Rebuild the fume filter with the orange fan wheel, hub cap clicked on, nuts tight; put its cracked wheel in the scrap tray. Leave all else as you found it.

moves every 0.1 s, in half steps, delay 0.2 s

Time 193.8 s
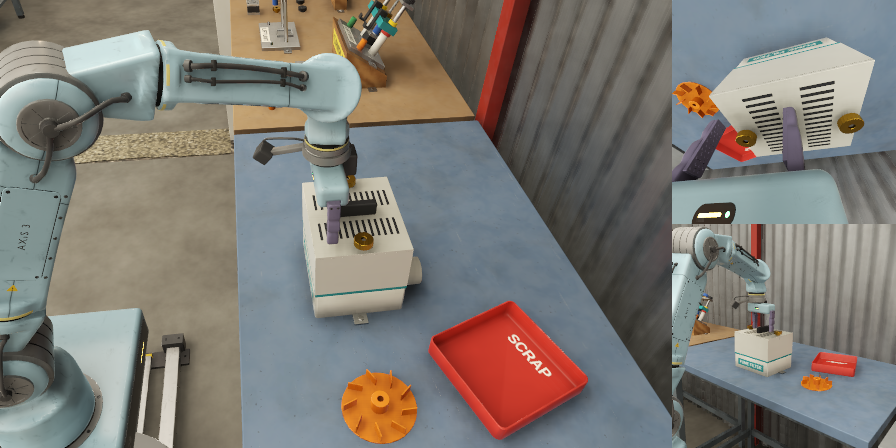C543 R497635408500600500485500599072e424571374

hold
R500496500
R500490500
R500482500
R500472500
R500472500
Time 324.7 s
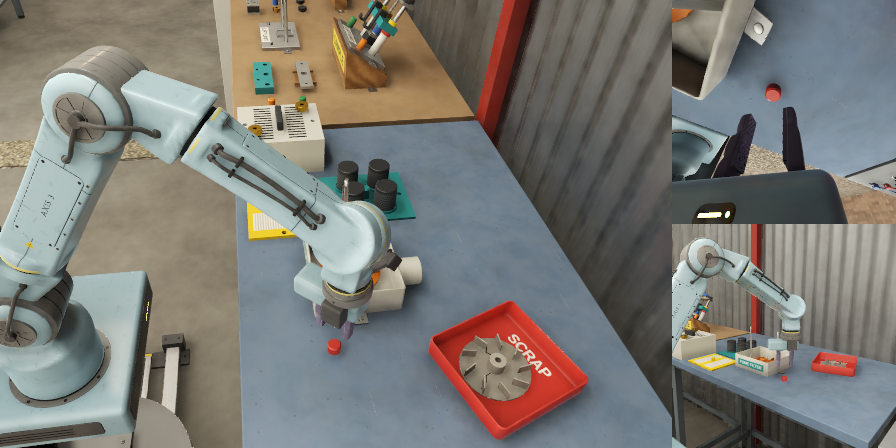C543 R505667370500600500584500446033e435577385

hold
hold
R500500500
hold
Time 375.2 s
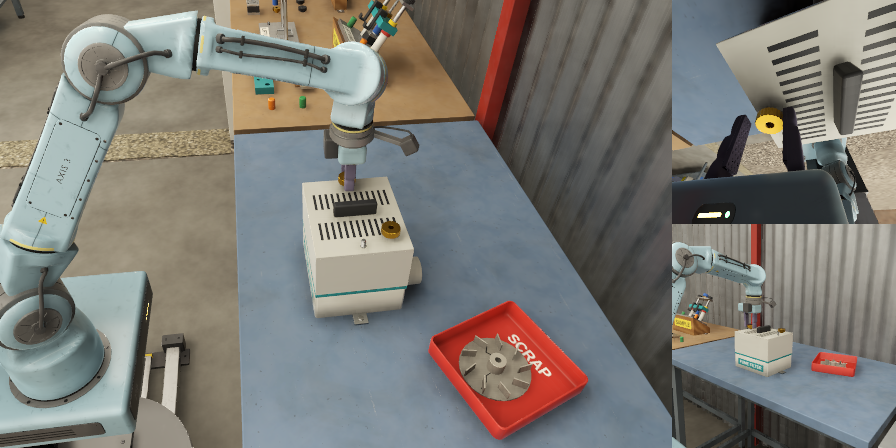C543 R507639426500600500509500400039e427578413

R506500499500456500500
R513500499500410500500
R515500503500394500500
R513500509500394500500
R511500512500394500500
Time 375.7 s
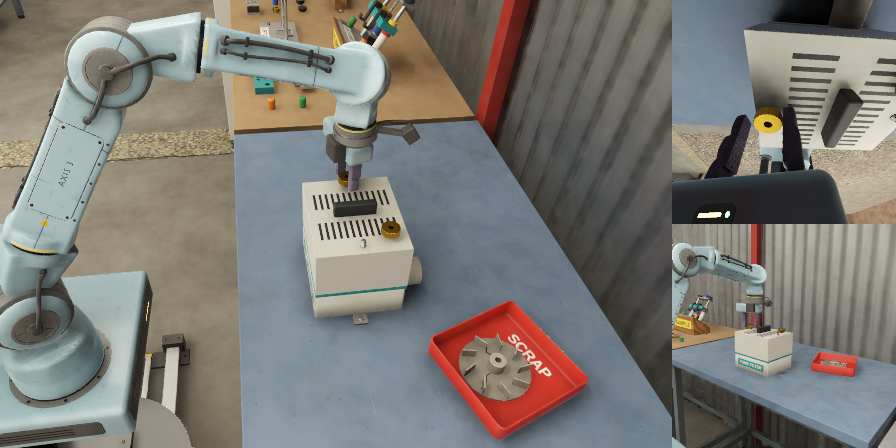C543 R509639426500600500559500419039e429578410

R507502514500394500500
R502500516500394500500
R500500514500392500500
R499500516500394500500
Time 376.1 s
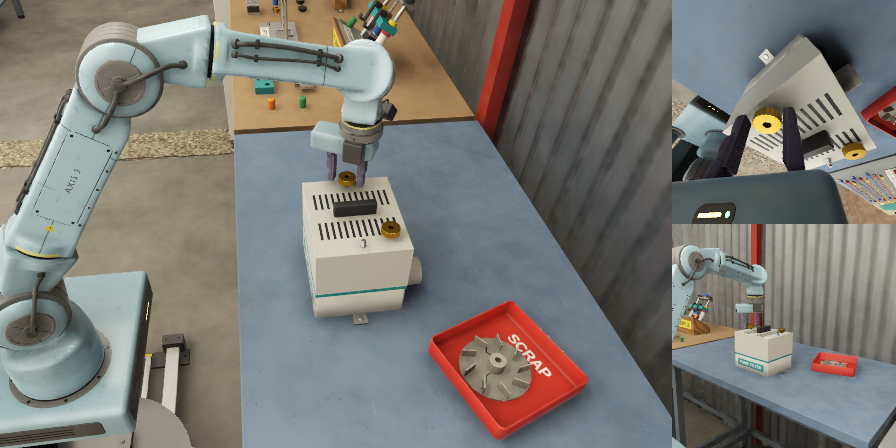C543 R510639429500600500599500488039e432579407

R495500516500392500500
R491500513500392500500
R488500511500392500500
R486500510500392500500
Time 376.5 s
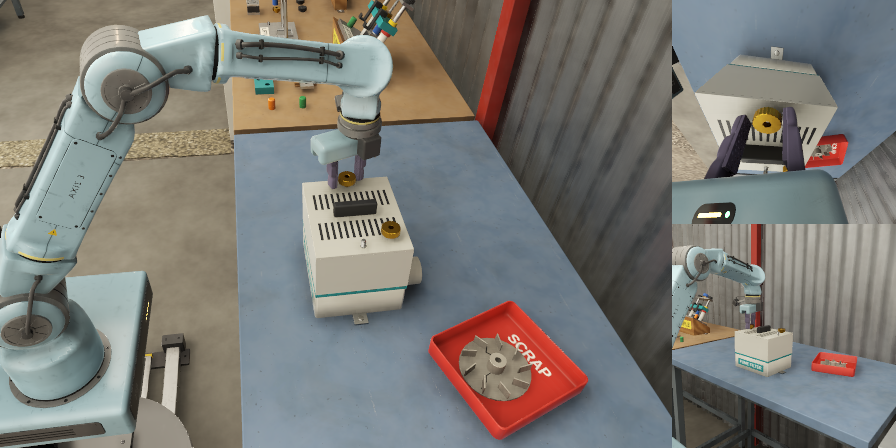C543 R509639433500600500569500572039e433579404

R484500506500392500500
R483500504500392500500
R484500499500394500500
R485500497500394500500
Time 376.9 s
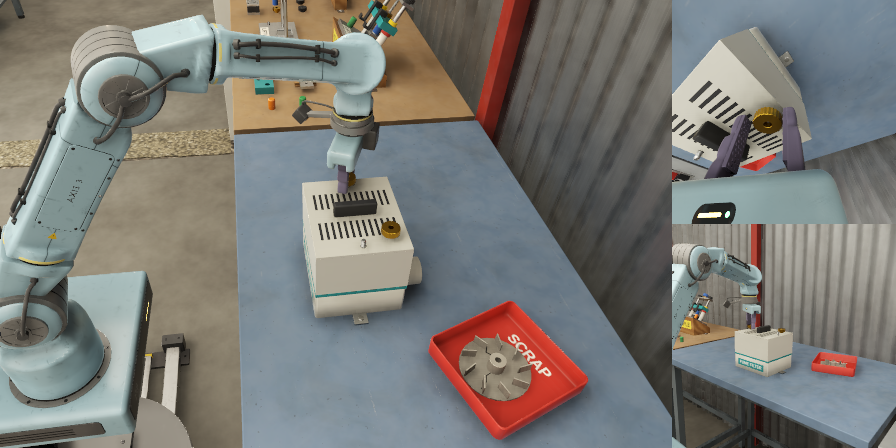C543 R506639434500600500504500600039e433578400

R485500493501396498500
R487500491501396498500
R489498488500398500500
R493500488500398500500
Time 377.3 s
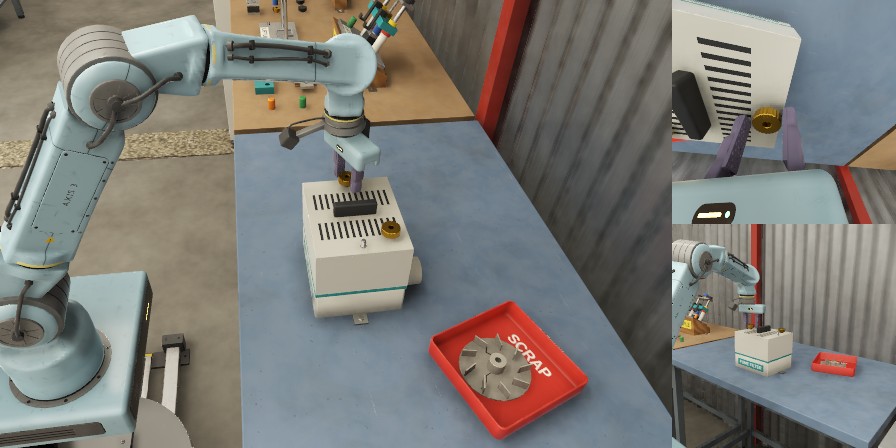C543 R503639433500600500431500573039e431576395

R495500485500398500500
R498500484500396500500e505500470
R501500484500398500500
R503500485500398500500
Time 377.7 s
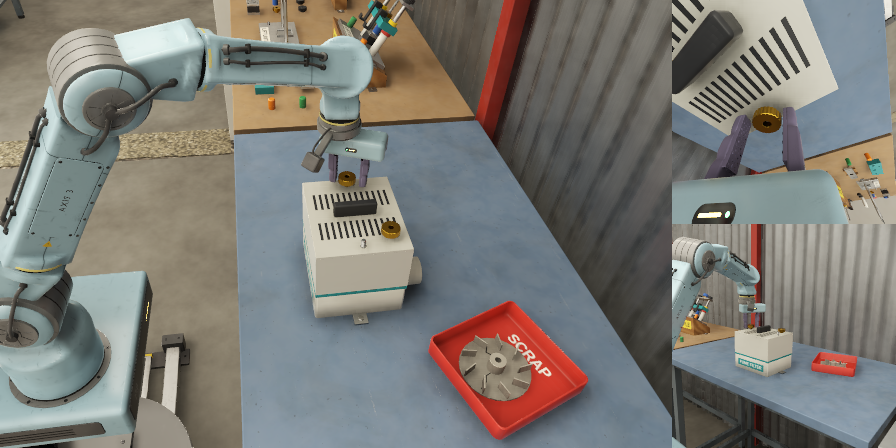C543 R502639429500600500400500493039e432576390

R505500489501400498500
R508500491501416498461
R506500494500452500500
hold
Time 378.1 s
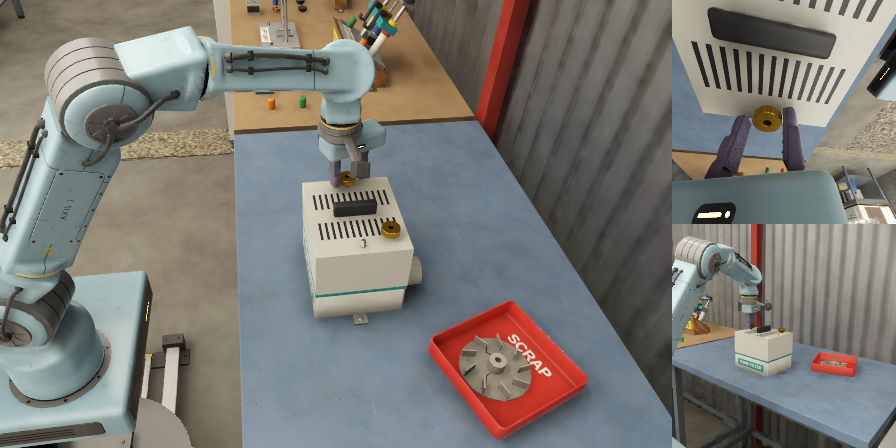C543 R503639427501600500423501436037e433576386

hold
hold
hold
R496500500501514503500
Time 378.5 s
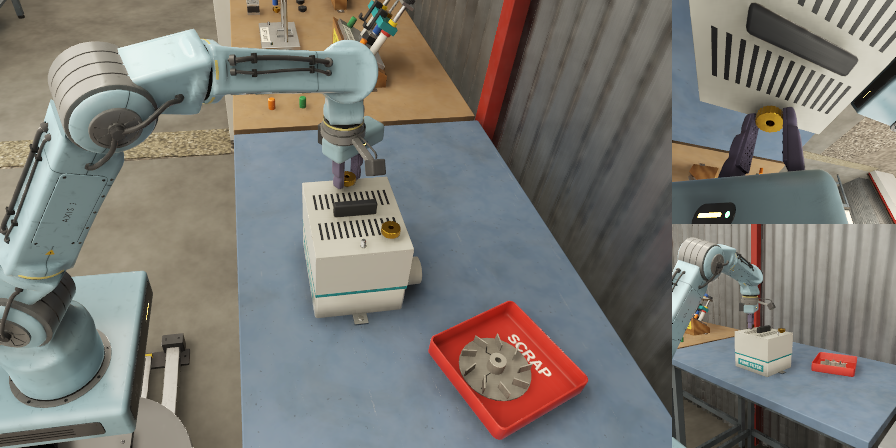C543 R503639427501600500428501431028e434577385

R495500504501552503500
R493502510499588502500
R495502511499602502500
R497502512499602502500
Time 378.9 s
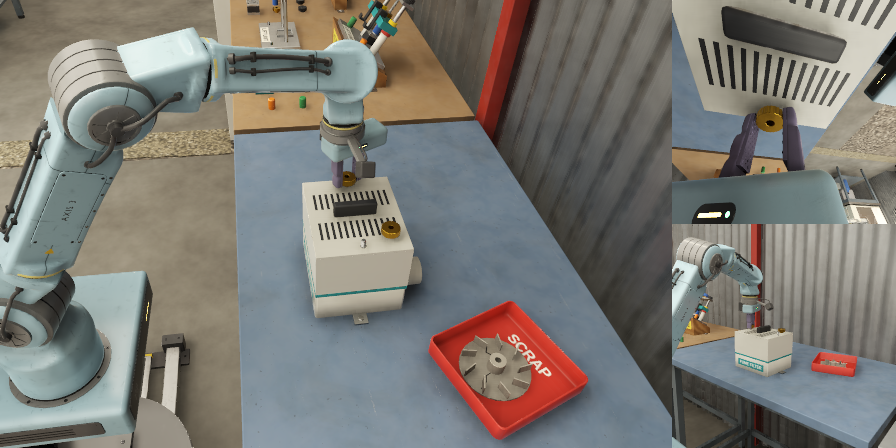C543 R503639429501600500405501470028e433576388

R500502512499602502500
R502502511501602503500
R504502512501602503500
R505502510501604503500
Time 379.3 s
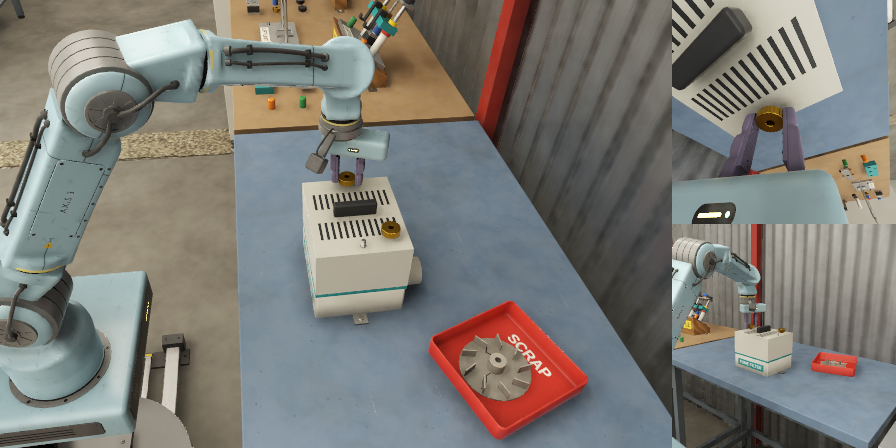C543 R503639431501600500407501537028e432576392

R508502510501604503500
R510502507502604501500
R511502505502608501500
R512502503502606501500
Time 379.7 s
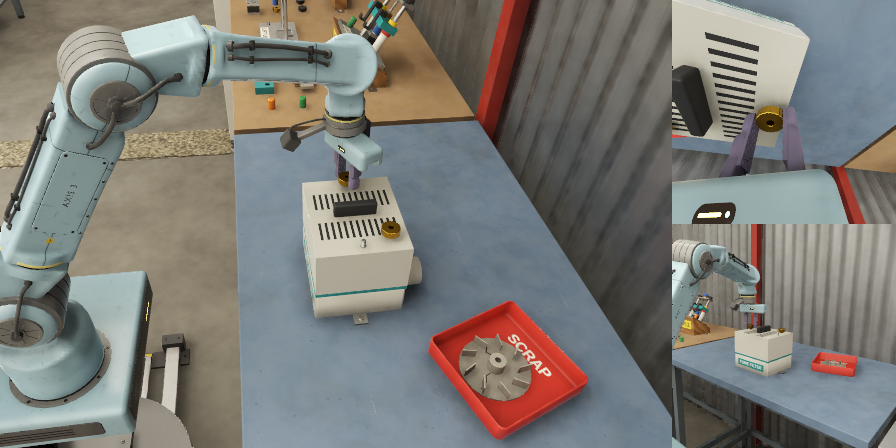C543 R504639433501600500461501592028e432577397

R512502500502608501500
R511502498502608501500
R510502495502608501500
R510502492502606501500
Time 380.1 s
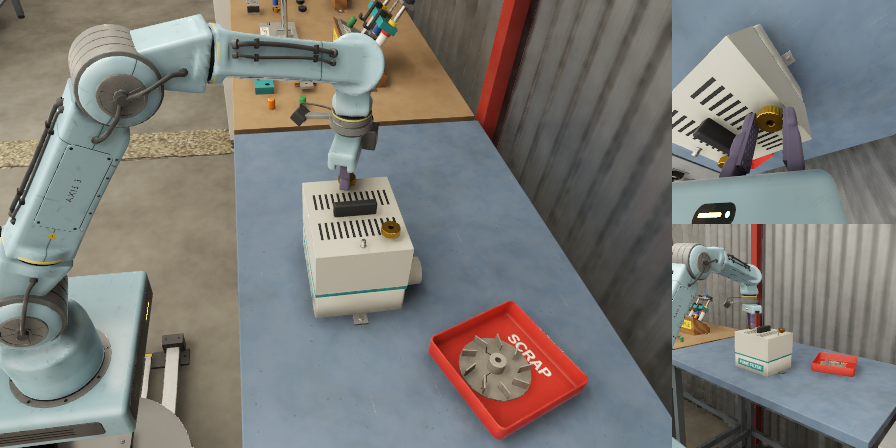C543 R508639433500600499550500587028e432578402

R508502491502606501500
R507502490502608501500
R503502488500606500500
R501502487500606500500e494498506
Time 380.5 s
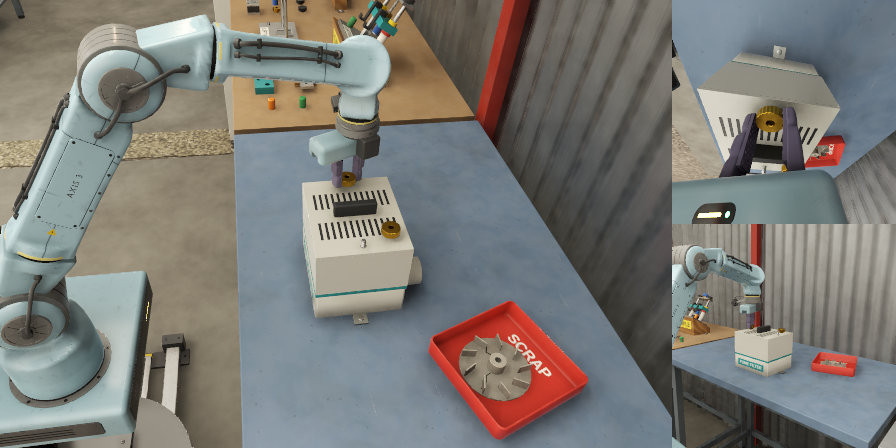C543 R509639431500600500594500533028e432579406

R499502487500606500500
R496502488500608500500
R495502490500606500500
R492502490500606500500
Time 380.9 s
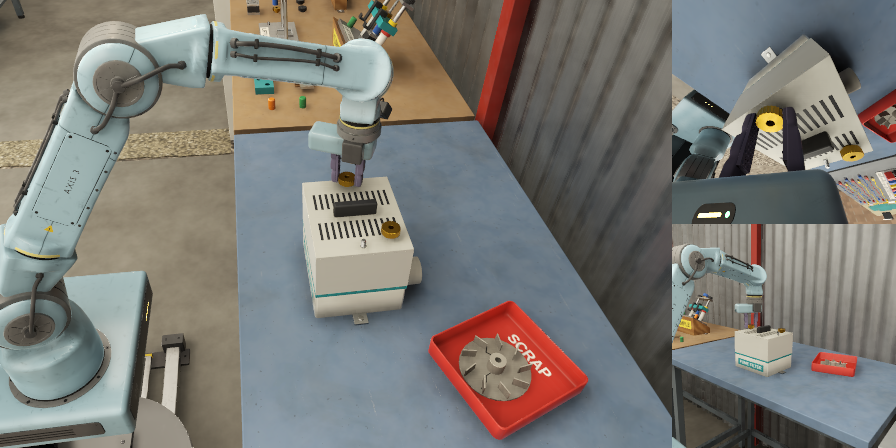C543 R509639428500600500584500445028e431579408

R491502492500606500500
R490502493500606500500
R491502496500584500511
R497502498500544500500
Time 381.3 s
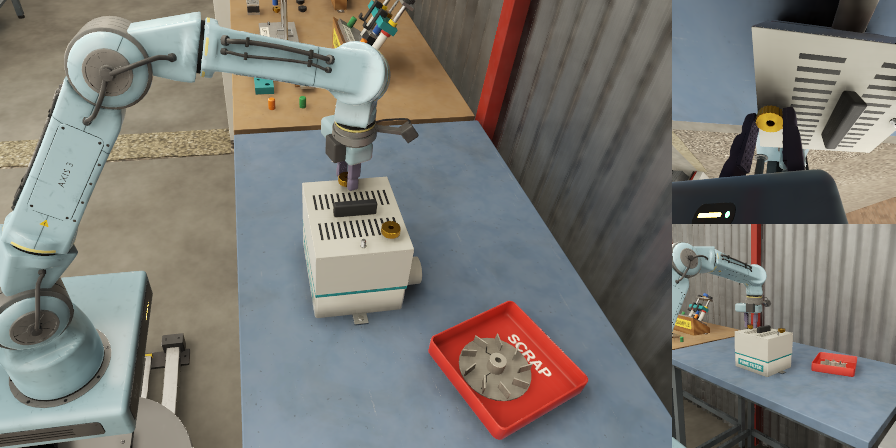C543 R507639426500600500528500404028e427578412

R500500500500512500500
hold
hold
R500500500
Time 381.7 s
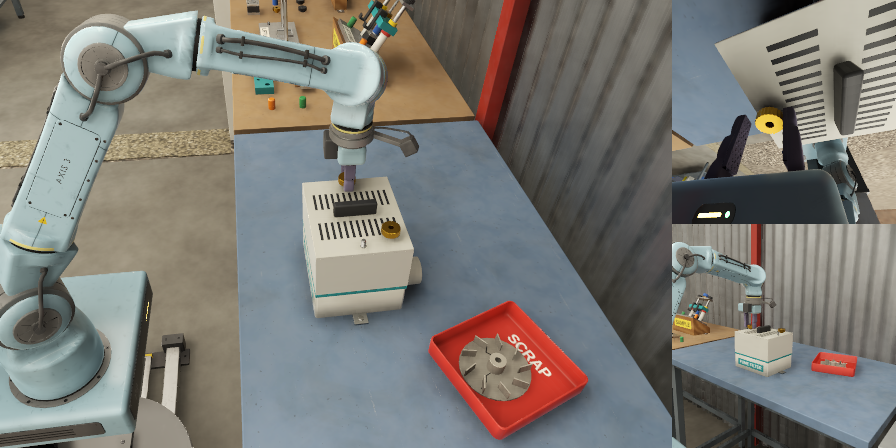C543 R506639426500600500508500400039e427578413

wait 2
R507500500500456500500
R513500499500412500500
R515500503500398500500
R512500508500396500500
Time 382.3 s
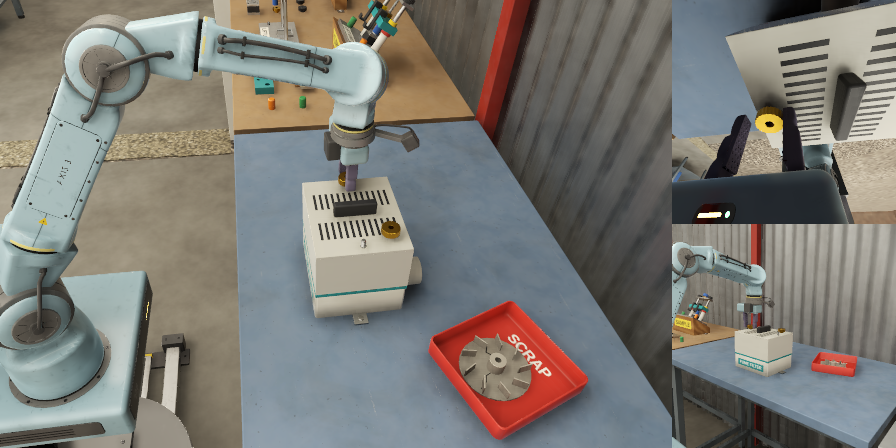C543 R508639426500600500540500408039e428578411

R511500512500392500500
R507500514500392500500
R504500517500394500500
R501500517500394500500
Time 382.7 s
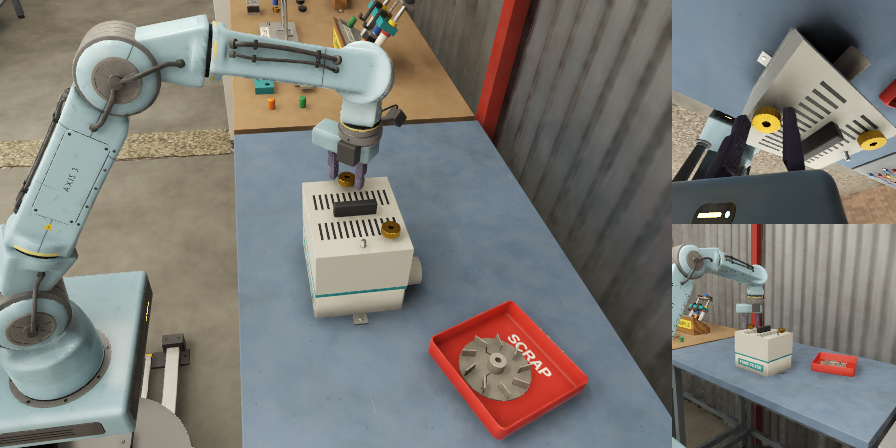C543 R510639429501600500597499475039e432579408

R499500516500392500500
R495500516500390500500
R490500515500390500500
R488500511500390500500
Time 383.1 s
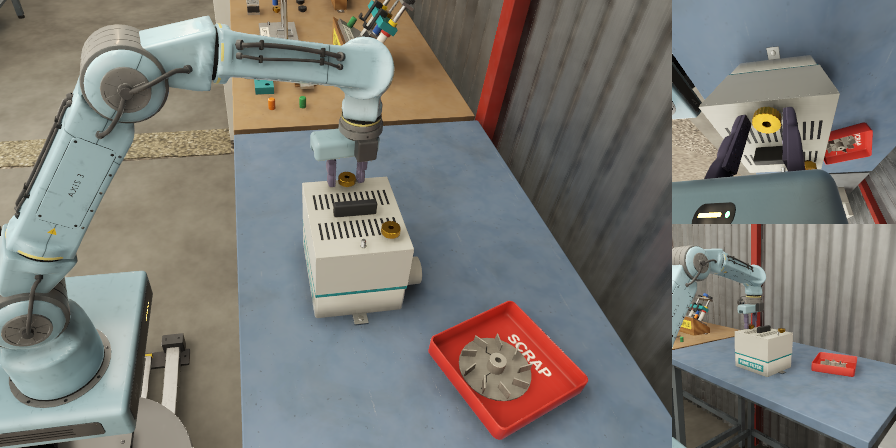C543 R510639432500600500583500555039e433579405

R487500508500392500500
R484500506500392500500
R483500504500396500500
R486500500500394500500
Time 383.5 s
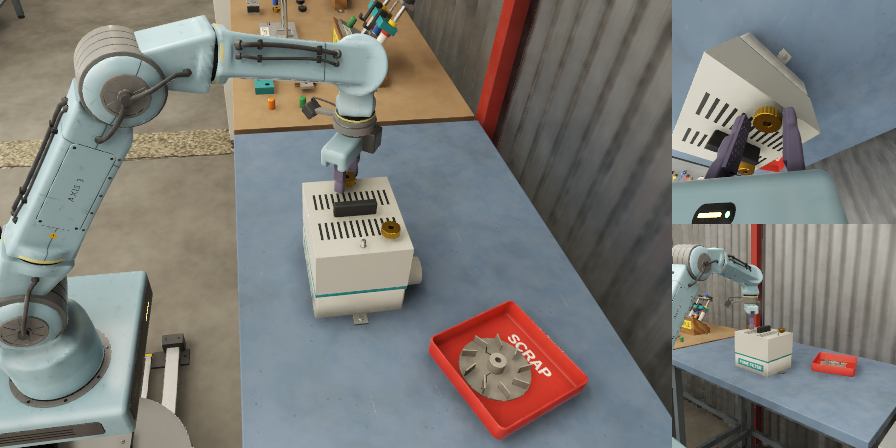C543 R507639434500600500526500597039e433578401

R485500497500394500500
R484500495500394500500
R487500491501396498500
R489500488501398498500
